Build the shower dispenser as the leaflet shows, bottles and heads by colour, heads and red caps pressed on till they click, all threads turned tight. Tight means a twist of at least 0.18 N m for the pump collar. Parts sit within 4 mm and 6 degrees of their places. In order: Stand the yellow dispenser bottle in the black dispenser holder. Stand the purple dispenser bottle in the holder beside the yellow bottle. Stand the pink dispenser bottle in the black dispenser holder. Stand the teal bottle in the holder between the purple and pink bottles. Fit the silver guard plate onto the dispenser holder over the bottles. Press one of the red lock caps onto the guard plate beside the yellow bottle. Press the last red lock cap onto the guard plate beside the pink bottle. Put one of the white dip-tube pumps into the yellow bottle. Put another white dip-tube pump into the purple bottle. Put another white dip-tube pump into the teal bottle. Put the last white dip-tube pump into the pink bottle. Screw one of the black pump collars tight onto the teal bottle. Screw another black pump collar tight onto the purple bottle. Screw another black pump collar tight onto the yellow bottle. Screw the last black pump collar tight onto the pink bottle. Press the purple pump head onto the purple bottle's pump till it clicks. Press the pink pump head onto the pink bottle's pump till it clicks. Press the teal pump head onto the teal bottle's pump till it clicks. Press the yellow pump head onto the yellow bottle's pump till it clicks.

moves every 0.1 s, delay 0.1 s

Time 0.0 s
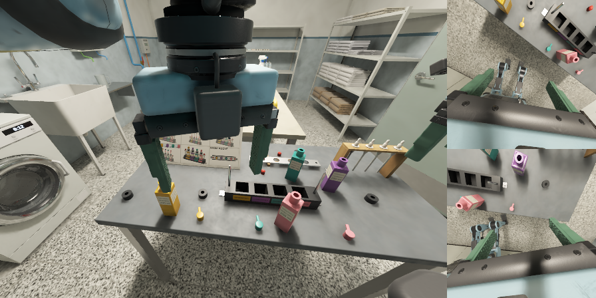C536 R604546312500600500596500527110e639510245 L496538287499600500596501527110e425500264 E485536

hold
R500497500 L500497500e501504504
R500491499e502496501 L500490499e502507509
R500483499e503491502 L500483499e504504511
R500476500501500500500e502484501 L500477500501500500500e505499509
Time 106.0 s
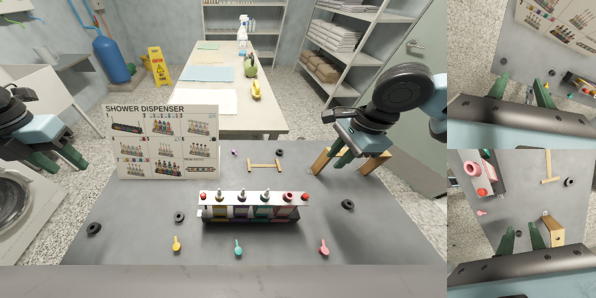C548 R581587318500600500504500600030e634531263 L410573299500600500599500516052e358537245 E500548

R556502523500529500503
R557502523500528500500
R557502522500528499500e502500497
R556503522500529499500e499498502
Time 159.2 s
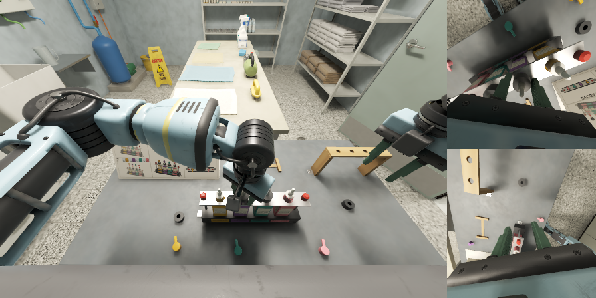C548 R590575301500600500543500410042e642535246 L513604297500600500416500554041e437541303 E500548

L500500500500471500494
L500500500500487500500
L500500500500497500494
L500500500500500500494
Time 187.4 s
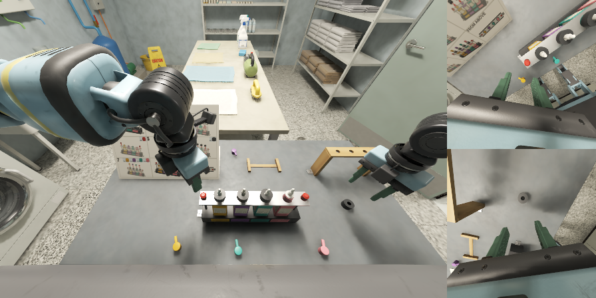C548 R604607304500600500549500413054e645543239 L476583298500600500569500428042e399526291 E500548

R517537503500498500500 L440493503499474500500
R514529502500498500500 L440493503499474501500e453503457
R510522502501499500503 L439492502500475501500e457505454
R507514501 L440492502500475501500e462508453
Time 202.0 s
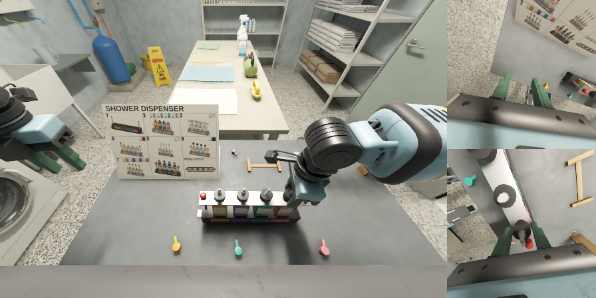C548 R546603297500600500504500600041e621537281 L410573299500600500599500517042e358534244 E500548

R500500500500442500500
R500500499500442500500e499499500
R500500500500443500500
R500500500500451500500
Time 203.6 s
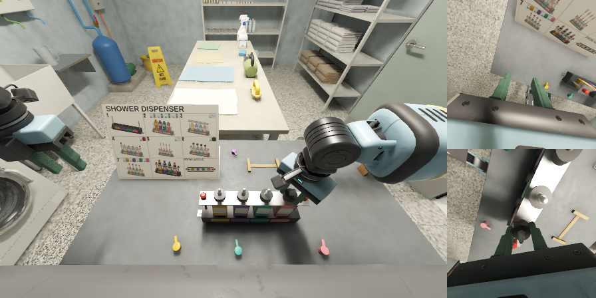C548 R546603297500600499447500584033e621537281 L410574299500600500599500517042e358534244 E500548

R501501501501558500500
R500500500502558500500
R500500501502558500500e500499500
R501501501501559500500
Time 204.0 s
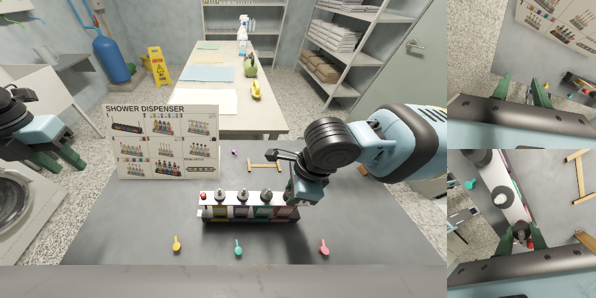C548 R546603297500600499531501595033e621538281 L410574299500600500599500517042e358534244 E500548

R501501501501559500500
R501500501501558499500e498499501
R501500501501558499500
R501501501501558499500
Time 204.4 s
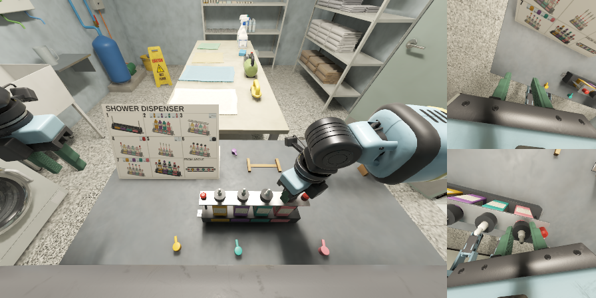C548 R546603297499600499593501536033e621538281 L410574299500600500599500517042e358534244 E500548

R501501500501558499500e499498501
R501500500501558499500
R501500500501557499500
R501500500500548500500
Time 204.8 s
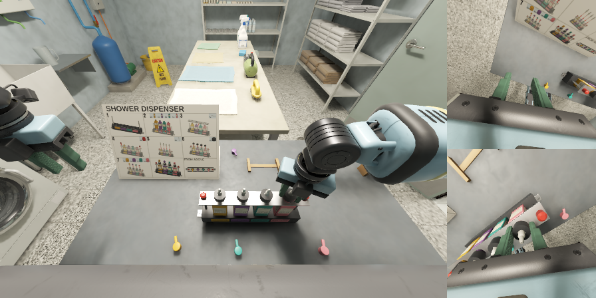C548 R546603297500600500587500451033e621538281 L410574299500600500599500517042e358534244 E500548

R501500500500537500500e500499500
R501500500500521499500
R500500500500507499500
hold
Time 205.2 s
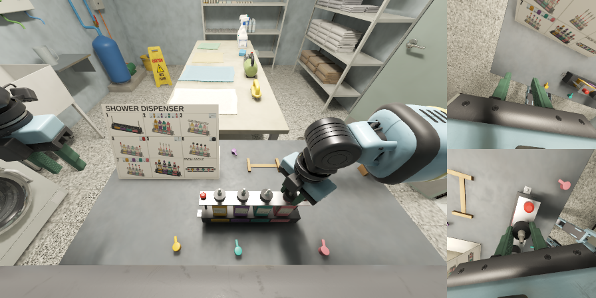C548 R546603297500600500548500412033e621538281 L410573299500600500599500517042e358534244 E500548

hold
R501500500500500500510
R501500500500500500508
hold
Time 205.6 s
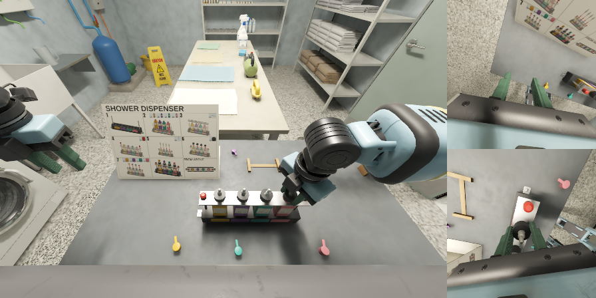C548 R546603297500600500547500412040e621538281 L410573299500600500599500517042e358534244 E500548

hold
R499500500500492500500
R499500500500478500500
R500500500500463500500
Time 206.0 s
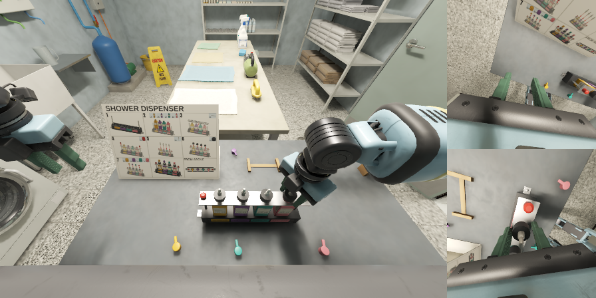C548 R546603297500600500551500414041e621538281 L410573299500600500599500517042e358534244 E500548

R500500500500451500500e499498500
R500500500500444499500
R500500500500442499500
R500501500499442500500e499499500
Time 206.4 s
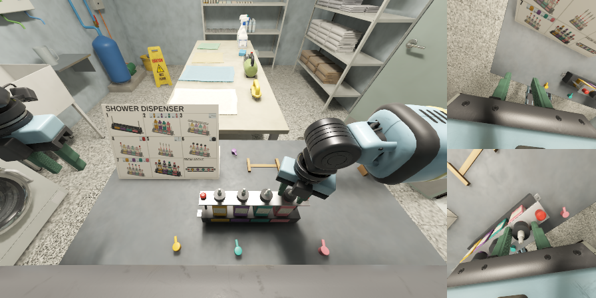C548 R546603297500600500594500466041e621538281 L410573299500600500599500517042e358534244 E500548

R500500500499442500500
R500500500499442500500
R500500499500442499500e501499500
R500500500500442499500
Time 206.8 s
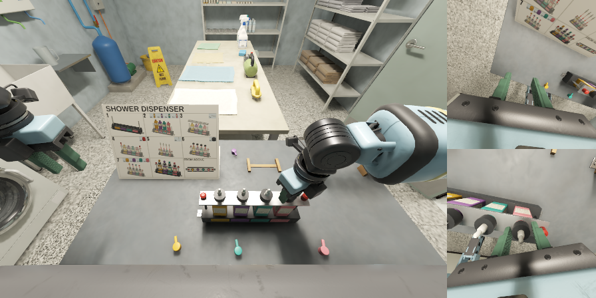C548 R546603297500600500586500551041e621538281 L410574299500600500599500517042e358534244 E500548

R500500500499442500500e500498500
R500500500499442500500
R500500500500442500500
R500500500500442500500e499498500
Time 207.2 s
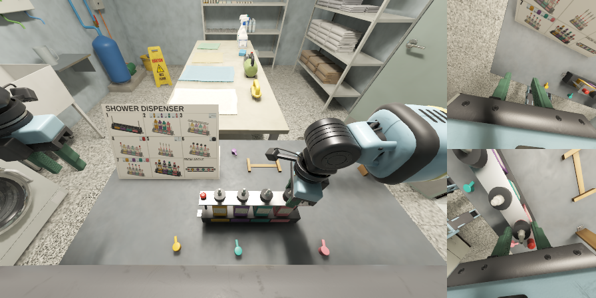C548 R546603297500600500515500599041e621537281 L410573299500600500599500517042e358534244 E500548

R500500500500442499500
R500499500500442499500
R500500500499442500500e500500500
R500500501499447500500
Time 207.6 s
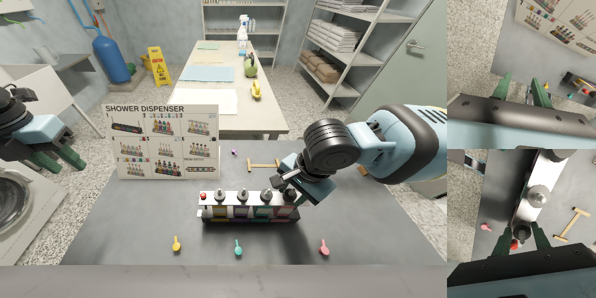C548 R546603297500600500433500574041e621537281 L410574299500600500599500517042e358534244 E500548

R500500500500456500500
R500500500500471500494
R501500500500487500500
R500500500500497500494
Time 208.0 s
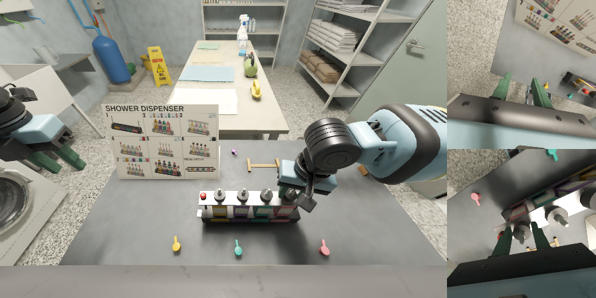C548 R546603297500600500402500518035e621537281 L410573299500600500599500517042e358534244 E500548

hold
hold
hold
R500500500500508500494e500497500
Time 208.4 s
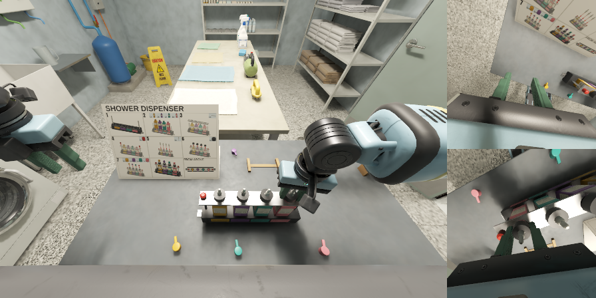C548 R546603297500600500401500516033e621537281 L410573299500600500599500517042e358534244 E500548

R500500500500522500500
R500500500500537500500
R500500500501549501500e500500499
R500500500501556501500
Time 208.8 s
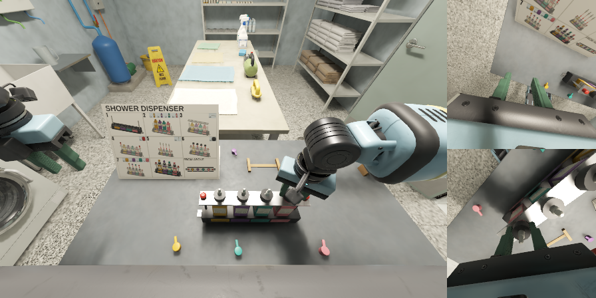C548 R546603297500600500416500554033e621537281 L410573299500600500599500517042e358534244 E500548

R500500500501558500500
R500500501501558500500e500499500
R500500501501558500500
R501500501501558500500
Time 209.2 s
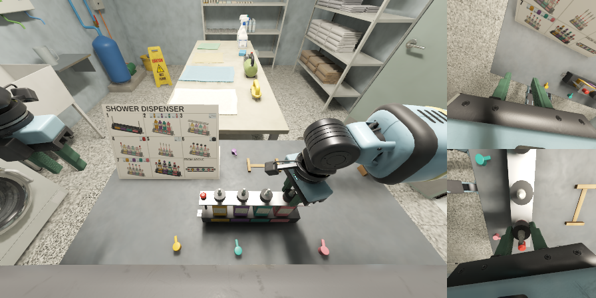C548 R546604297500600499488501599033e621538281 L410574299500600500599500517042e358534244 E500548

R501500501501558500500e499500500
R500500501501558500500
R500500501502559499500
R501500501502559499500e501499500
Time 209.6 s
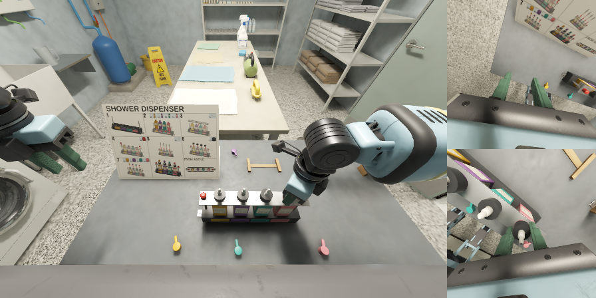C548 R546604297500600499569501573033e621538281 L410574299500600500599500517042e358534244 E500548

R501500501501558500500
R501500500501558500500e499499500
R501500500501558499500
R501500500501558499500
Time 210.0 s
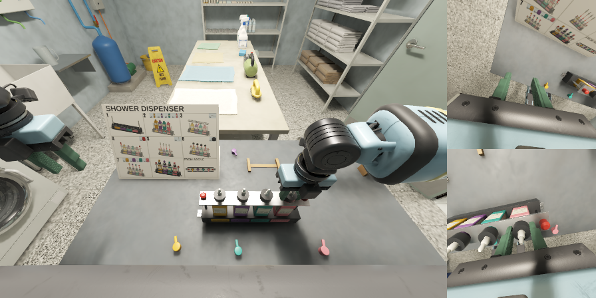C548 R546603297499600499600501493033e621538280 L410573299500600500599500517042e358534244 E500548

R501500500501559499500e498499501
R501500500501553499500
R501500500500544500500
R501500499500531500504
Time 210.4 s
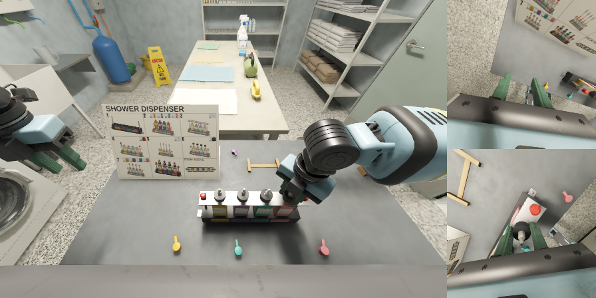C548 R546604297500600500564500423034e621538281 L410574299500600500599500517042e358534244 E500548

R501500500500515500500
hold
R500500500
R500500500500501500504
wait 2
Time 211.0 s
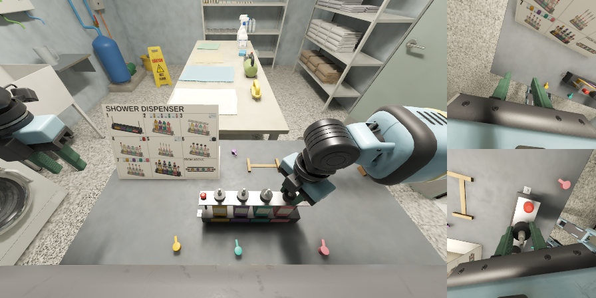C548 R546604297500600500548500412033e621539281 L410574299500600500599500517042e358534244 E500548

R500500500500501500510
R500500500500501500509
hold
hold
R500494499
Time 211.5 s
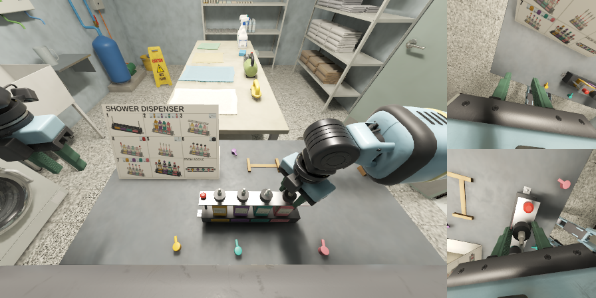C548 R546604297500600500547500412042e621539281 L410574299500600500599500517042e358534244 E500548

R500484499e499488499
R500471502500499500500
R499457505500497500500
R495460519500489500503
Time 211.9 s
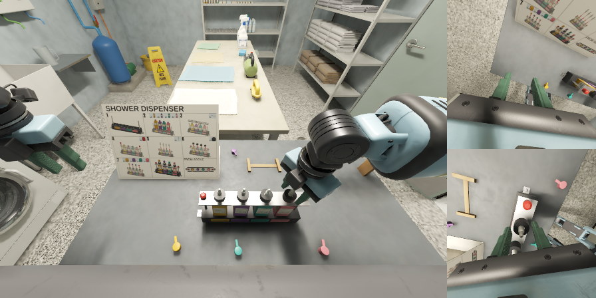C548 R546597297500600500548500412042e621534280 L410574299500600500599500517042e358534244 E500548

R490478541499477500500
R486493557499470501500
R485499562500467503500e475504521
R485502561501466504503e472504521
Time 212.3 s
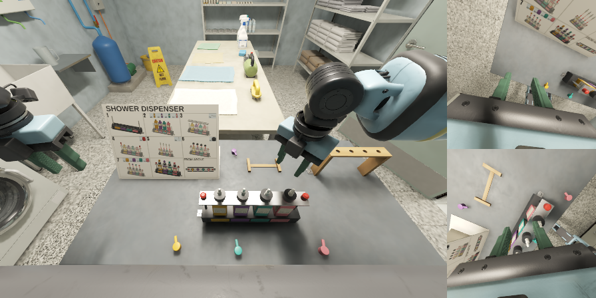C548 R542585313499600499571500430045e615531285 L410574299500600500599500517042e358534244 E500548

R485502561502466504500e468506522
R485502560502467504500e466507521
R486502558502469504500e463507520
R488503551502472504500e464506517
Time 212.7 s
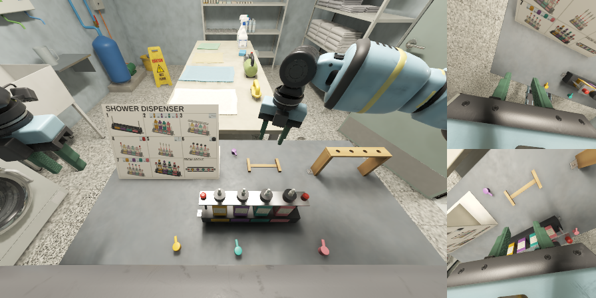C548 R535585339493600498596506473048e601533294 L410573299500600500599500517042e358534244 E500548

R490502541503477503500
R493502530503483502503
R496502520502489501500
R498501511501494501500
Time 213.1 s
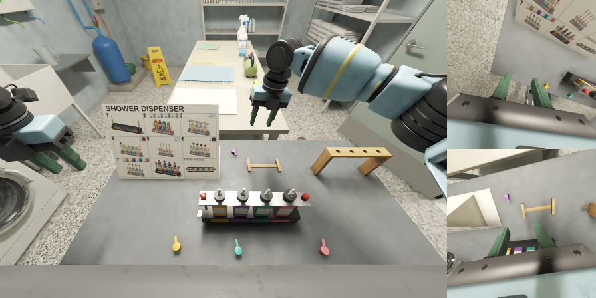C548 R530586358489599498599512508051e587535300 L410574299500600500599500517042e358534244 E500548

hold
R500501501501500500500
hold
hold
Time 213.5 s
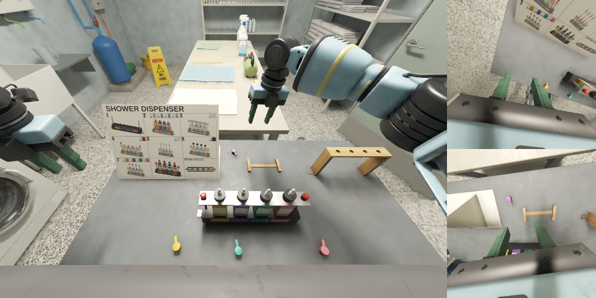C548 R529586360488599498598512514051e585536301 L410574299500600500599500517042e358534244 E500548

R500500500
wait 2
B500502500
B503508500
B506516500
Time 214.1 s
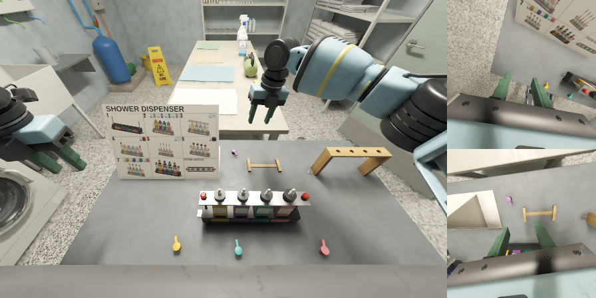C548 R529587361488599499598512514051e585536301 L410574299500600500599500517042e358534244 E500548

B509524500
B511529500
B511529500
B510527500
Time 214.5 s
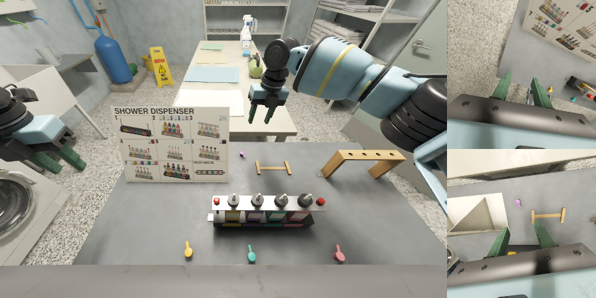C548 R530587360488599498598512514051e587536300 L410574299500600500599500517042e360534243 E500548

B509522500
B506515500
hold
hold
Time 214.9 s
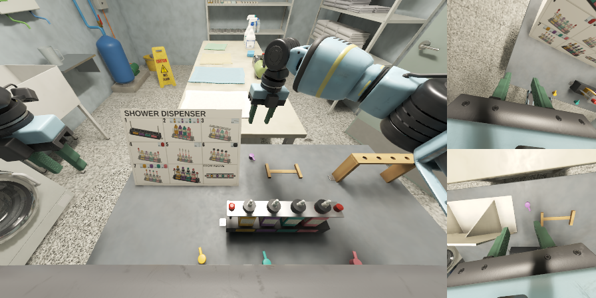C549 R530587360488599498598512513051e586536300 L410574299501600500599499517042e359534243 E500548

hold
hold
hold
hold
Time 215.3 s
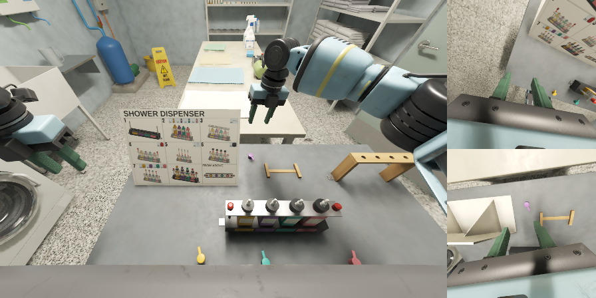C548 R529587361488599498598512513051e584536301 L410574299500600500599500517042e358534244 E500548

hold
hold
R500511500
R500524501
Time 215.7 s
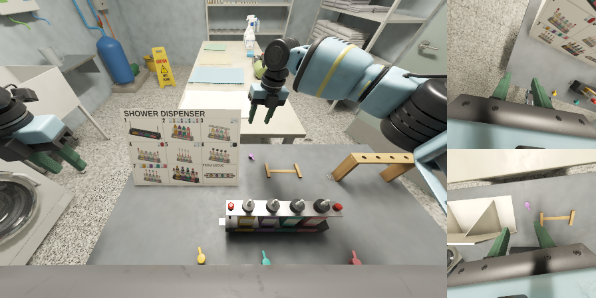C548 R529587361488599499598512514051e585536301 L410574299500600500599500517042e358534244 E500548

R501539501
R501549501
R501554500e498525501
R500553501e496523500
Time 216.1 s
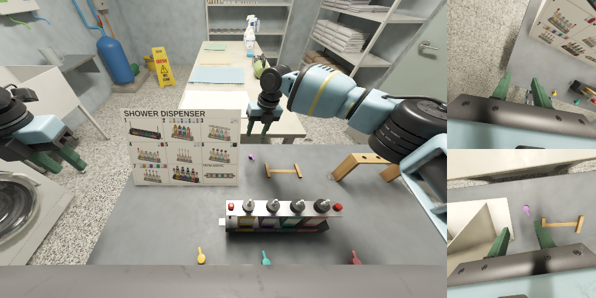C548 R530605361488599498598512514051e585545301 L410574299500600500599500517042e358534244 E500548

R500545501
R500537500
R500524500
R501515500
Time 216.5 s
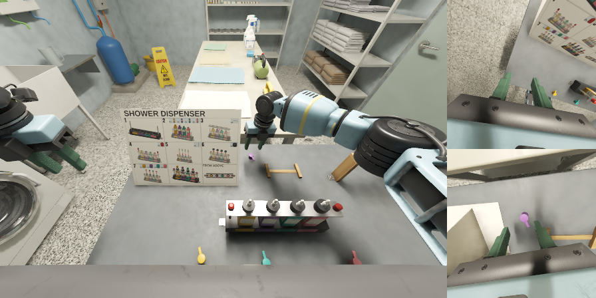C548 R530624361488599498598512514051e583554301 L410574299500600500599500517042e358534244 E500548

R500506501
R500502500
hold
hold
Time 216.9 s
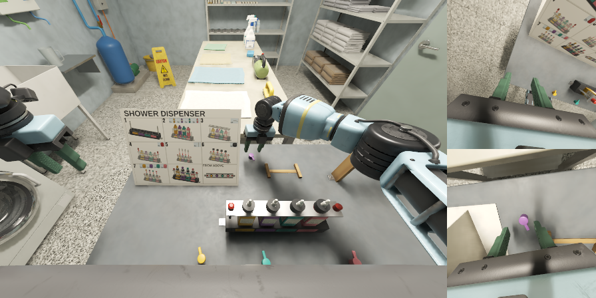C548 R530627361488599498598512513051e582556301 L410574299500600500599500517042e358534244 E500548

hold
R500508500500500500494
R500516500500500500488
R500521500
R500521500
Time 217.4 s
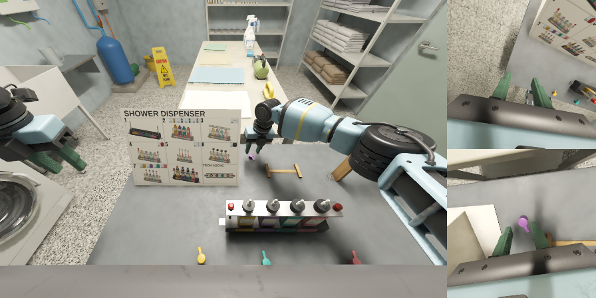C548 R530630361488599498598512513039e582558301 L410574299500600500599500517042e358534244 E500548

R500516500
R500510500
R500505501
R500502500500499500497
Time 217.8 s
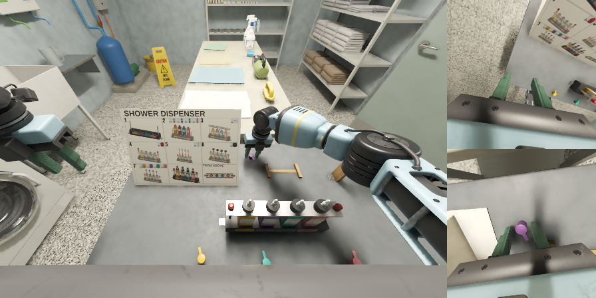C548 R530637361488599498598512513039e580562300 L410574299500600500599500517042e358534244 E500548

hold
R500500500500500500464
R500500500
hold
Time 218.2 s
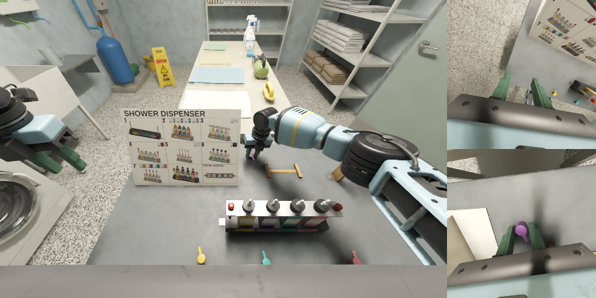C548 R530638361488599498598512514023e579563300 L410574299500600500599500517042e358534244 E500548

hold
hold
hold
R500489500
R500477500e506484502
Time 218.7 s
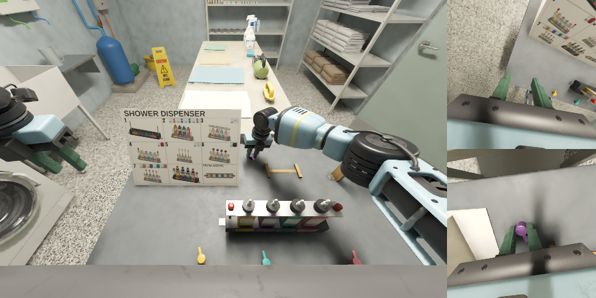C548 R530638361488599498598512514022e579563300 L410574299500600500599500517042e358534244 E500548

R500461500
R500451499
R500443500
R500439500e506468501
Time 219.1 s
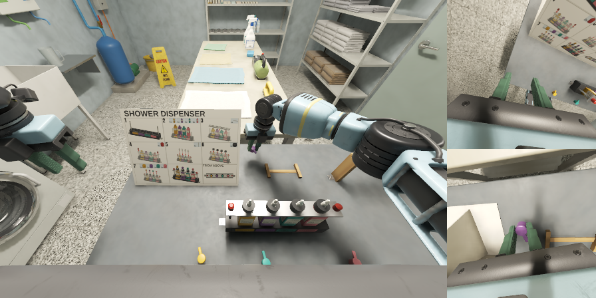C548 R530622361488599499598512514022e583554301 L410574299500600500599500517042e358534244 E500548

R499437499e503467501
R500440494500501500500e506469499
R500454477499504499500
R500469458499506498500
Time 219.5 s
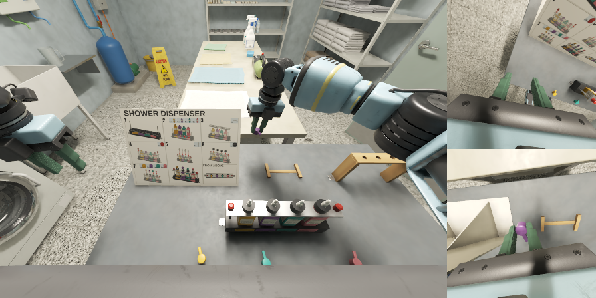C548 R530595360488599499598512513022e586540301 L410574299500600500599500517042e358534244 E500548

R501484445499507497500
R501493439499508497500e531490485
R501497437499509497500
R500496438499509497500
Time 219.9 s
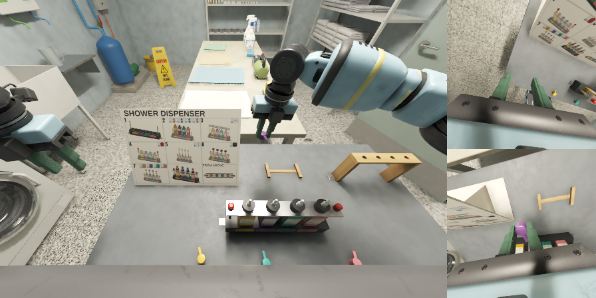C548 R530586338492600500600508503022e600534295 L410574299500600500599500517042e358534244 E500548

R500497437499509497500
R500496438499509497500e514491490
R500496440499508497500e510489492
R500498445499508497500e505490495
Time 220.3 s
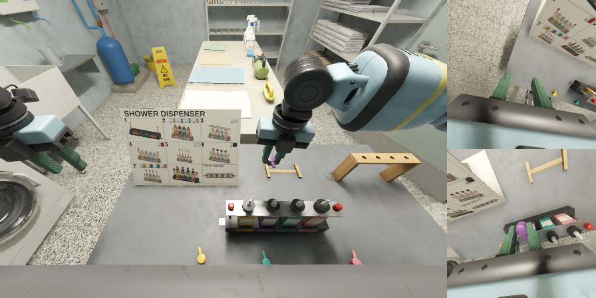C548 R531583311496600500599504489022e608531290 L410574299500600500599500517042e358534244 E500548

R500502456499507498500
R500507467499505499500
R499510482
R499511493
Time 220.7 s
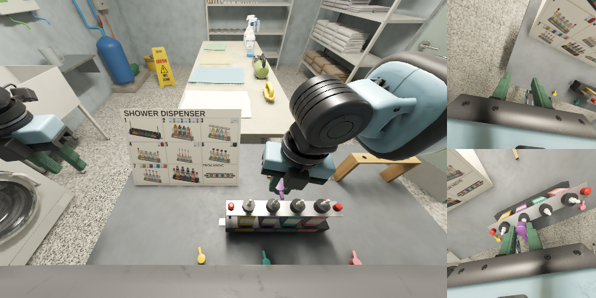C548 R532584291500600500598500480022e609528289 L410574299500600500599500517042e358534244 E500548

R500507499500500500500
R500503500
hold
hold
